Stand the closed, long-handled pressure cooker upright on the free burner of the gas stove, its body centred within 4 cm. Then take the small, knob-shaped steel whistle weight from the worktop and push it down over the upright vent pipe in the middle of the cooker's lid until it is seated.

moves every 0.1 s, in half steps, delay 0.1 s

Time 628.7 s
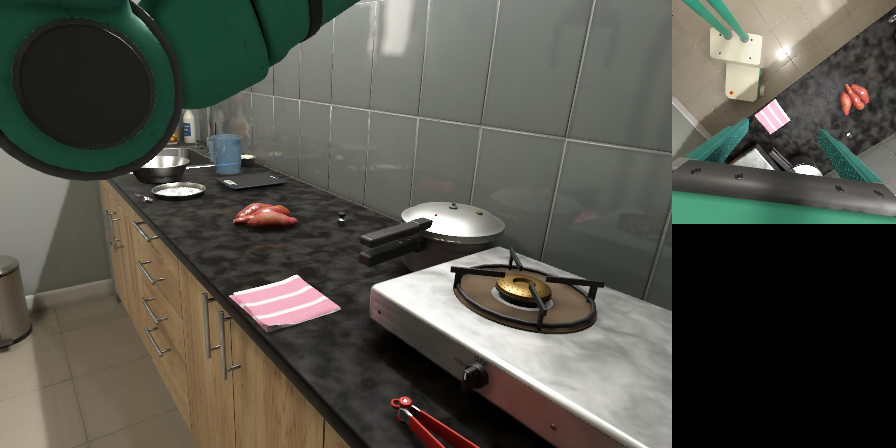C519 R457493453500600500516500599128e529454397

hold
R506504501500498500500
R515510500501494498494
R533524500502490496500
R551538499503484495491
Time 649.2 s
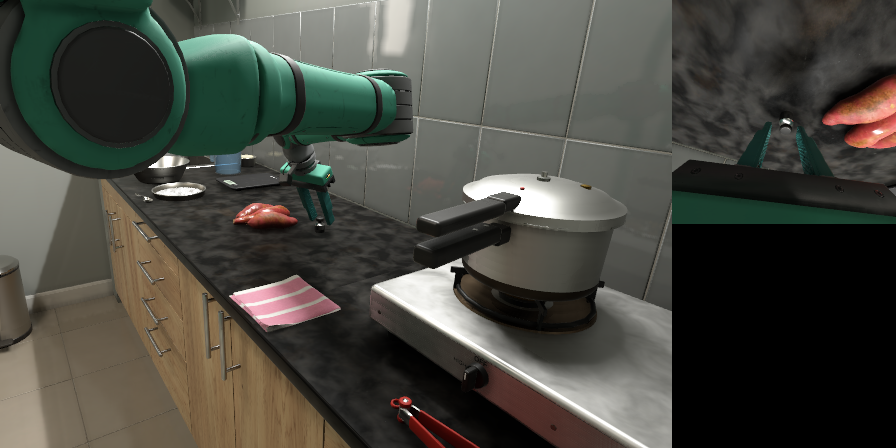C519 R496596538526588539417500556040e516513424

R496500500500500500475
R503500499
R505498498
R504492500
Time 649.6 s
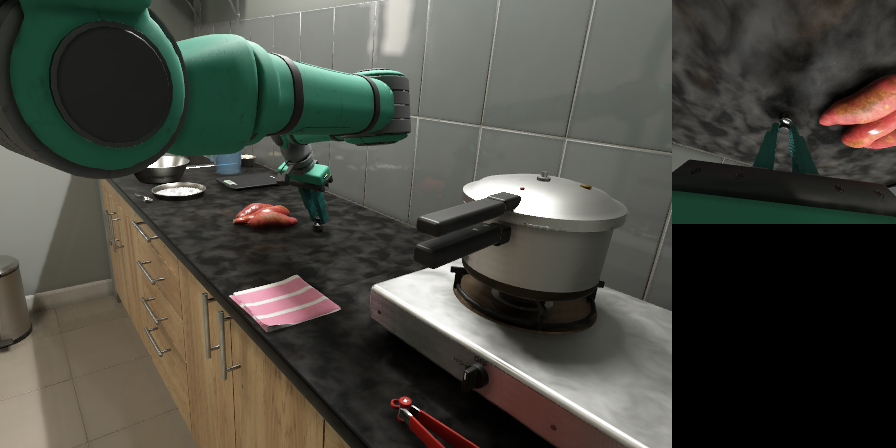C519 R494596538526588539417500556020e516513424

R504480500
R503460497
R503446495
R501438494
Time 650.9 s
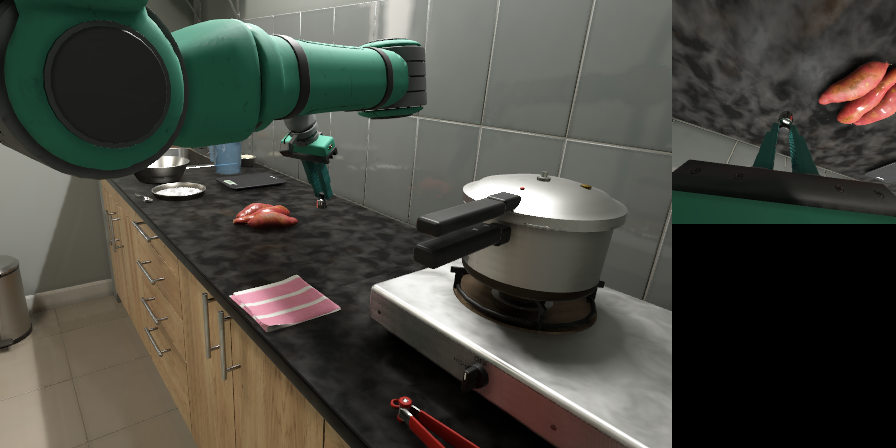C519 R496579535526588539417500556020e520503422

R523468464
R532456449498500499500
R545440430e560464442
R551430418
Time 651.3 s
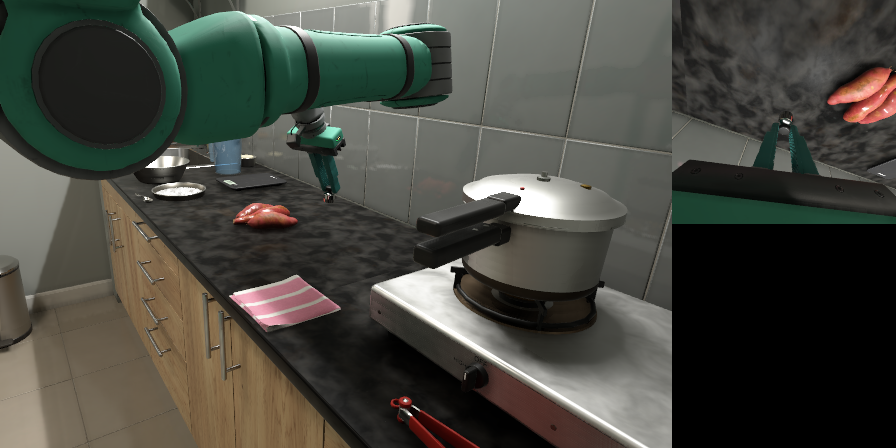C519 R502571527526588539417500556020e527498416

R559424410
R558422408498500499500
R560420409
R558422408
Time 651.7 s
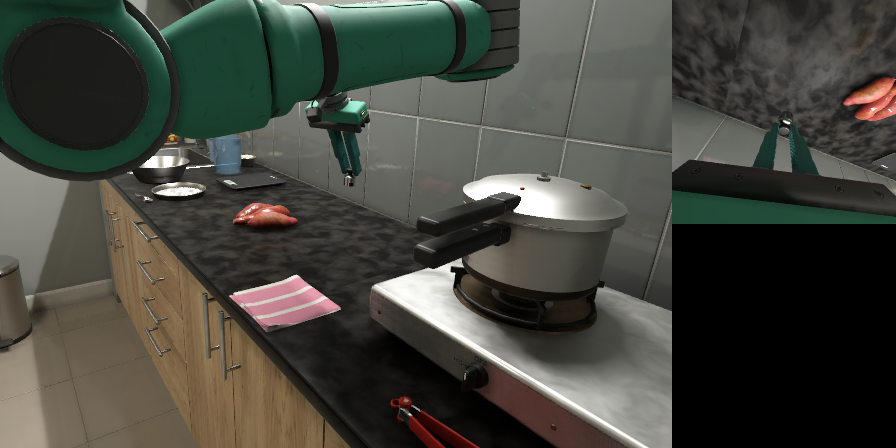C519 R514554507527588539417501555020e542488398

R559422406496502498500
R558420408e537456405
R560420409
R560422409498500499500
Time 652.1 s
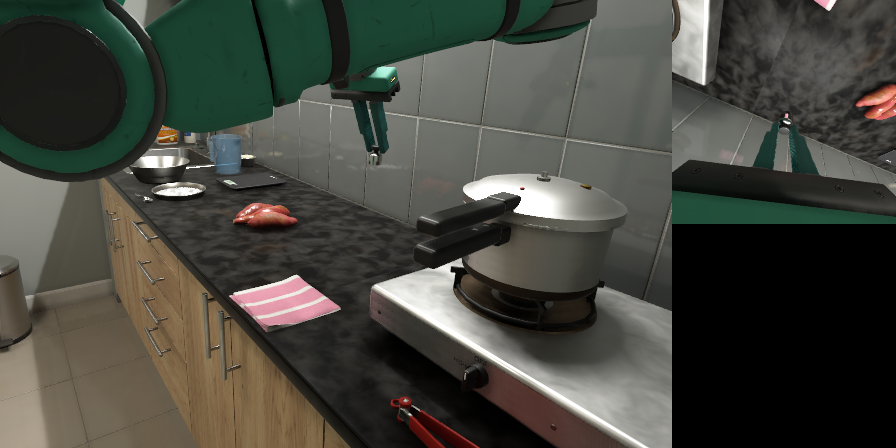C519 R527538487528588538417502556020e551477378

R558422408
R560426407
R561434405498500499500
R562444403
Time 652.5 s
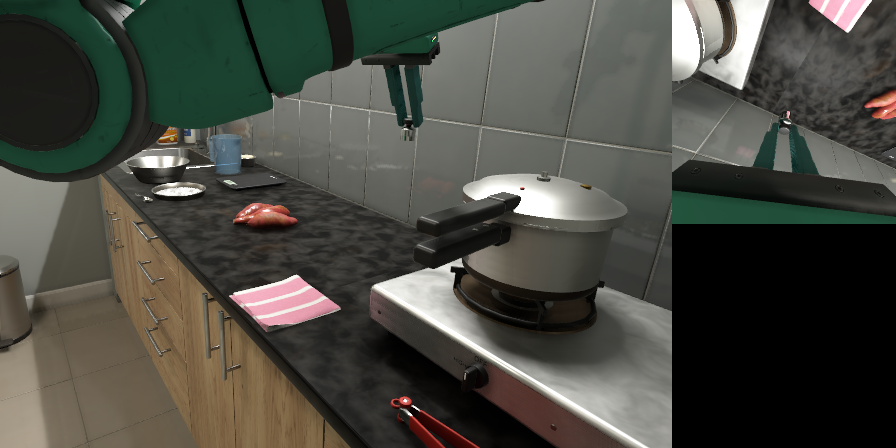C519 R539522467528588538417503556020e556469354

R563458401e507498393
R565468402
R562482403498500499500
R562490403
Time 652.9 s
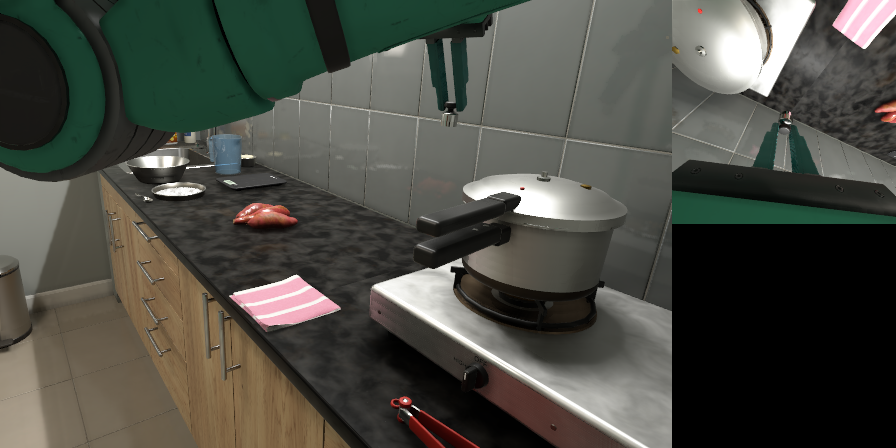C519 R553513446529588538417503556020e558468330

R559498404
R561502405
R560504407
R558506408
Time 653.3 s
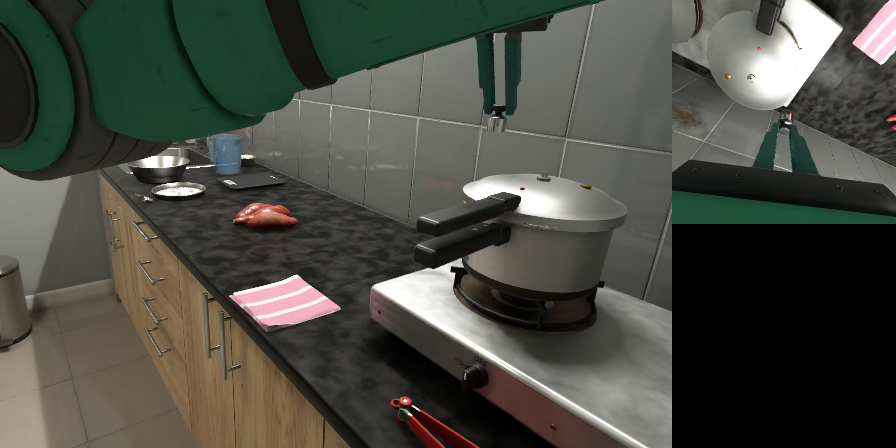C519 R566513425529588538417504555020e556473308

R553512419498502499500
R543520436e486534443
R524526463498500499500
R509526484
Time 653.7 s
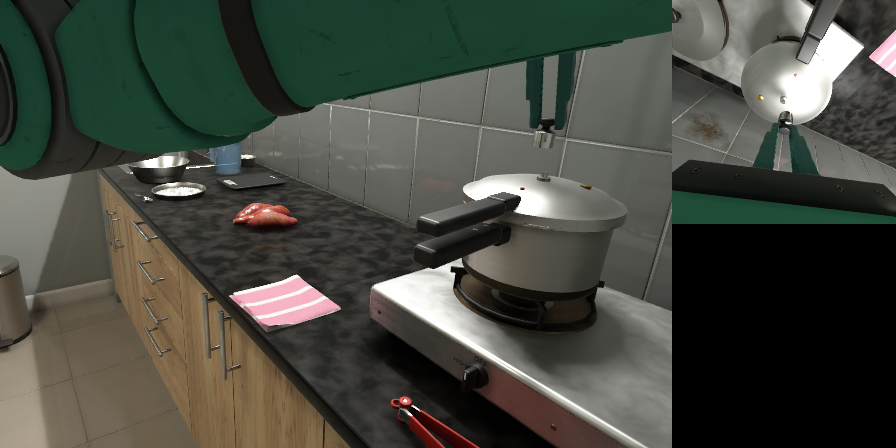C519 R576516409529588537417504556020e552480291

R501516498
hold
hold
hold
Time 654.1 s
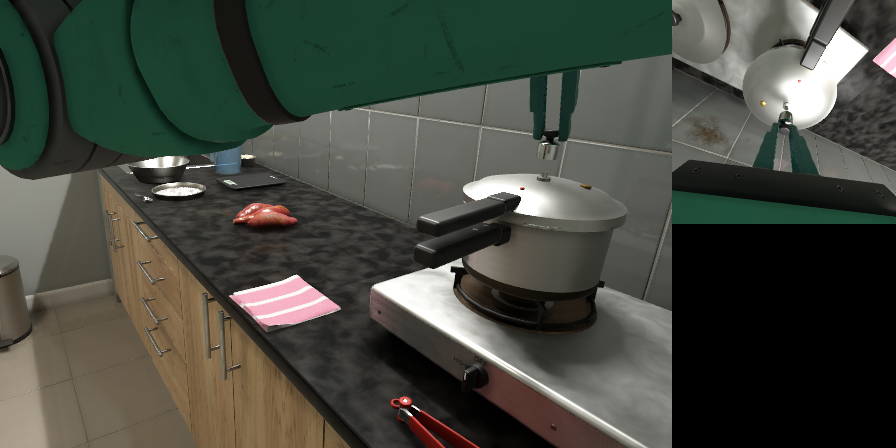C519 R577519409529588537417504556020e552482289

R501506498
R500512496
R500516496
R499516497
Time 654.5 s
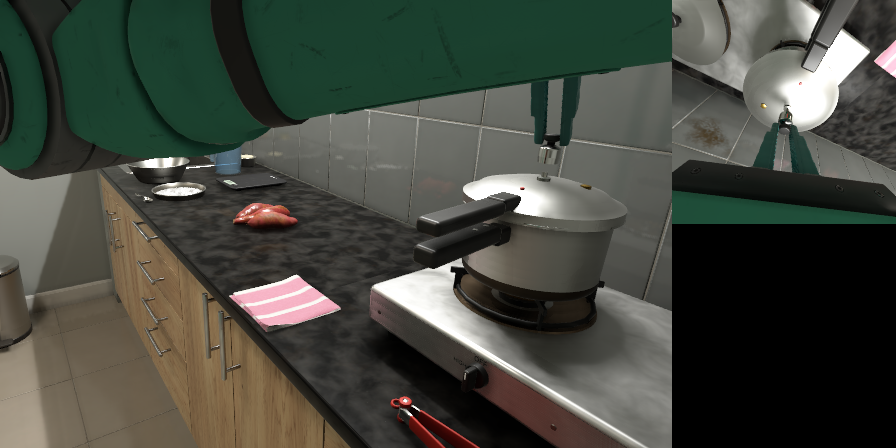C519 R577521408529588537417504556020e552483288

R500516500
R500514500
R497514501
R500514500
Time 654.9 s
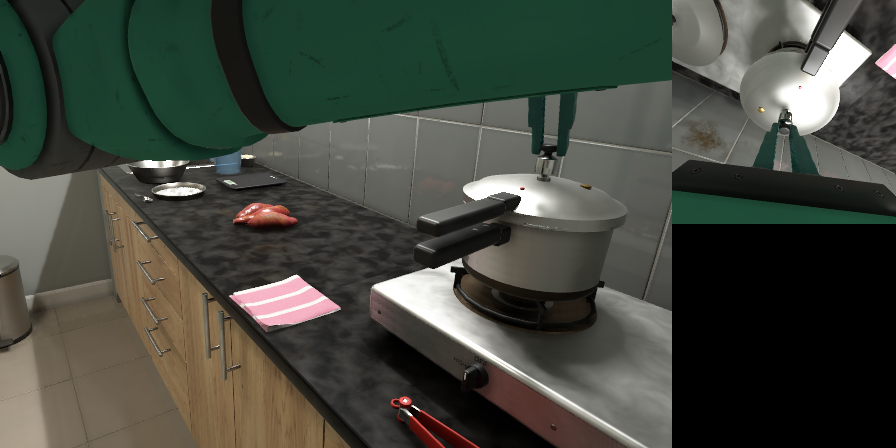C519 R577524408529588537417504555020e552485288

R501514498
R502520496
R502524496
R501528498497500501500
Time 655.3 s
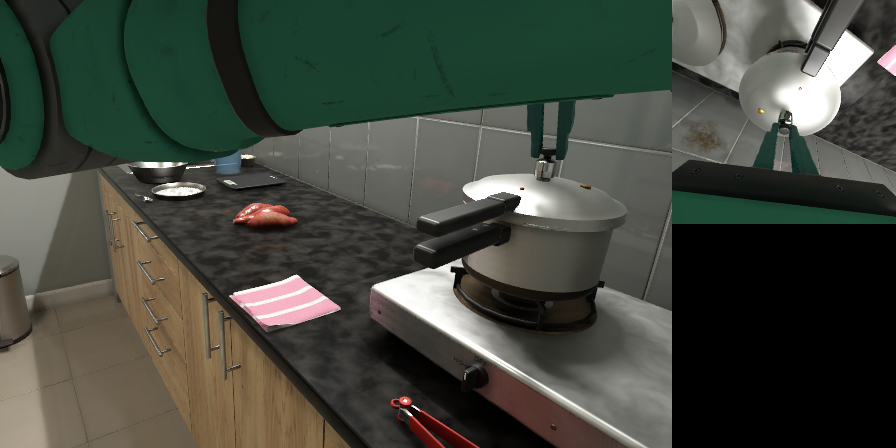C519 R577525408530588538417504556020e552487287

hold
hold
R503516499
R501508498497500503536
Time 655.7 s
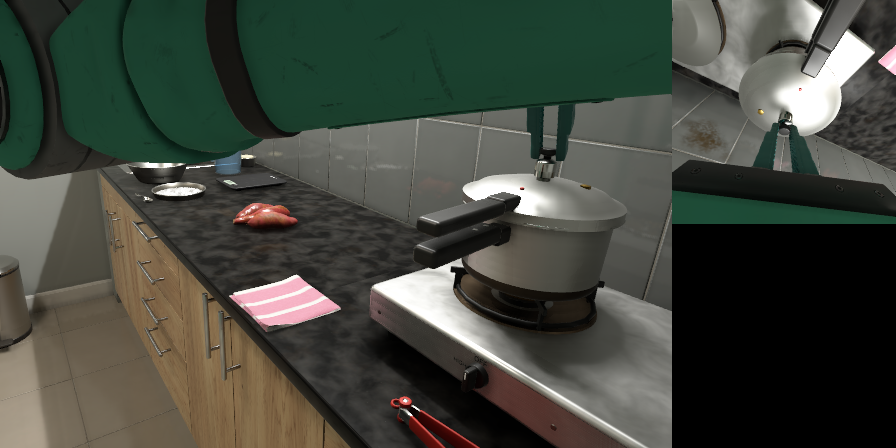C519 R577526408530587538417504556020e551487287

R501506498
hold
hold
R500496500
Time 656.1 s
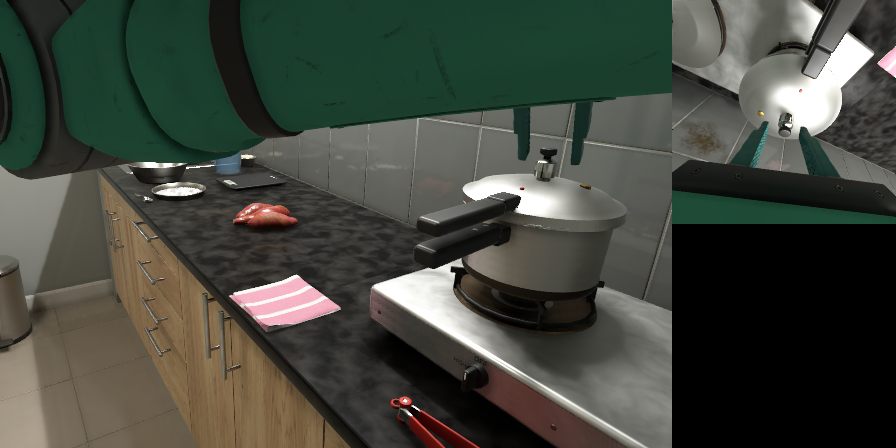C519 R577527407529588537417504556056e552487287

R498490499
R497480497
R496462494
R492442490
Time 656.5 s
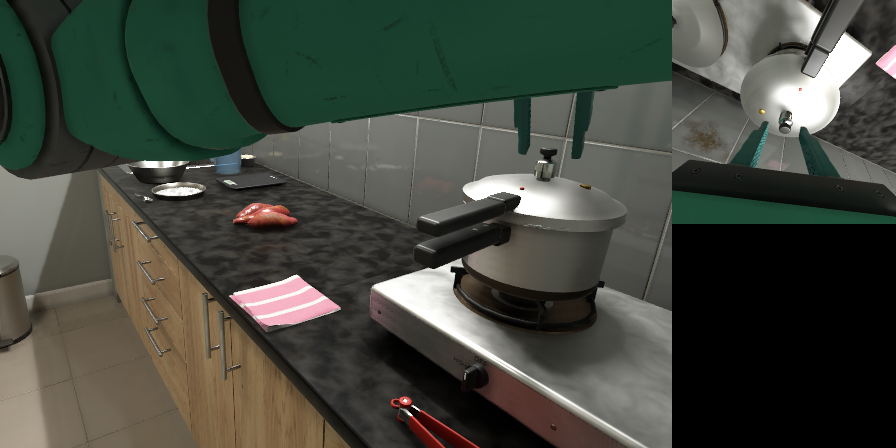C519 R577523407529588537417504556056e551485287

R478430481
R469426471
R468434470
R471446471
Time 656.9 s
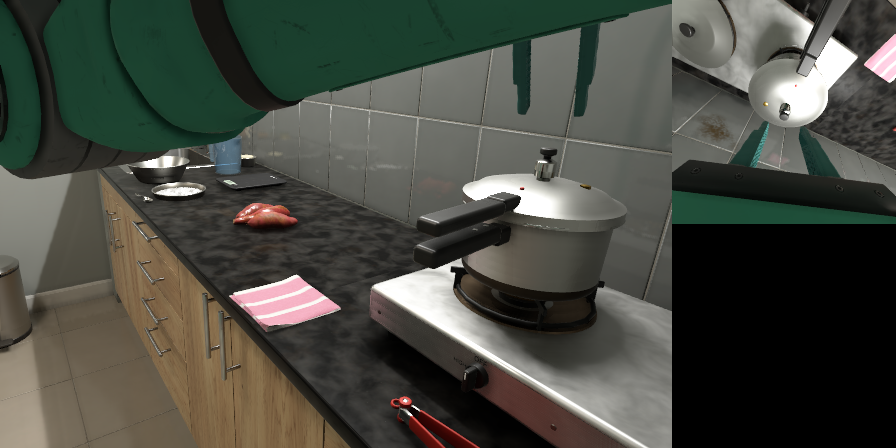C519 R572508402530588537417504556056e548477285

R478464481
R488478488
R494490495
hold
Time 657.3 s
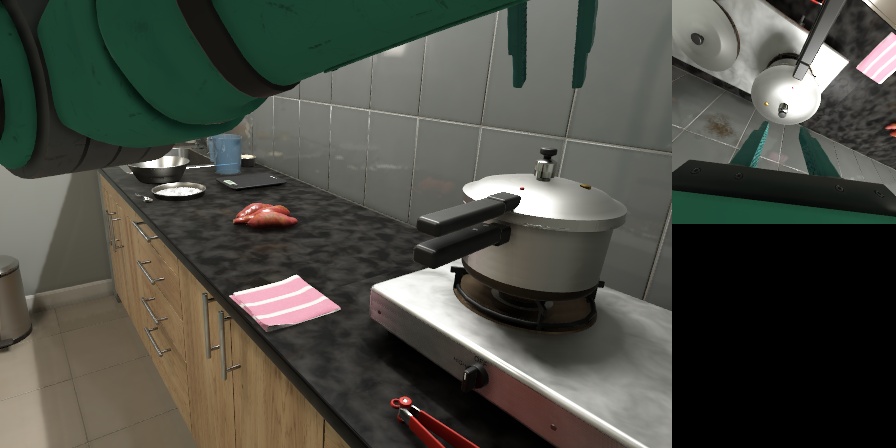C519 R568501398530588537417505556056e545473281

hold
hold
hold
hold
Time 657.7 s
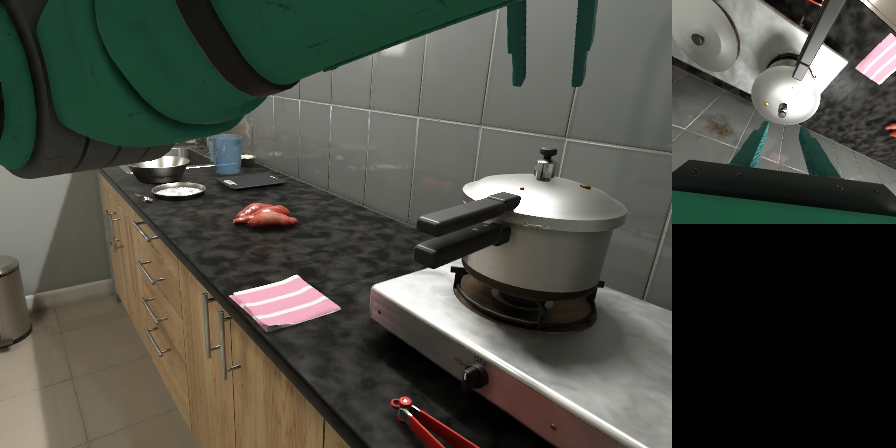C519 R567501398529588537417504556056e545472281

R500500500
hold
hold
hold
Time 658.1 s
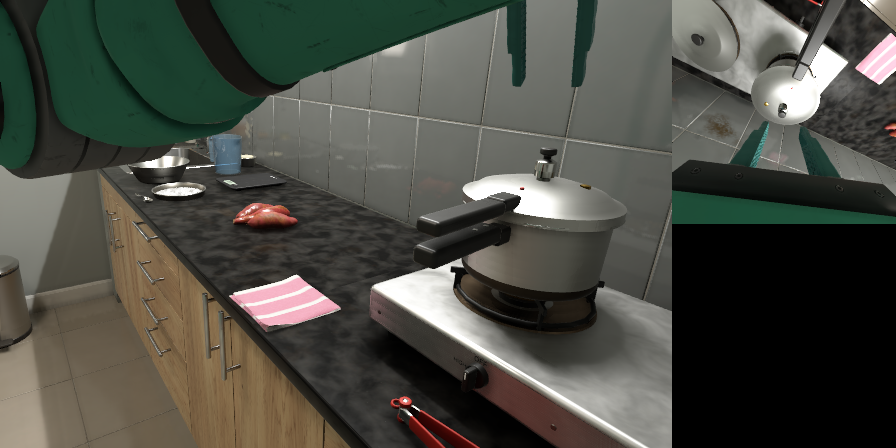C519 R567501398529588537417504556056e545472281

hold
hold
hold
hold
hold
hold
hold
hold
hold
hold
hold
hold
hold
hold
hold
hold
hold
hold
hold
hold
hold
hold
hold
R497500503
hold
hold
R503500497
hold
R503500497
hold
hold
R497500503e505504504
hold
R499498502
hold
R500500500
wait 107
done
